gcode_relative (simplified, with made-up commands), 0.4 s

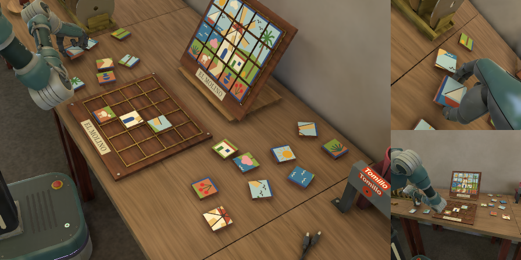R 316 169 860, -1 0 -100, 93 36 0, 53, tips 15 13 124, 24 81 126, 6 82 125, -10 41 62, -21 39 56. Base. Camera 203 -1277 1848, 27 65 -71, 93 -37 1

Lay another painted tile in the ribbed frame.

G91 G1 X40.0 Y-79.4 Z20.7 A0.3 B0.0 C-3.3 S37.7
M100 (ring) 0.1 -0.1 -2.5
M100 (little) -0.6 -0.2 -1.6
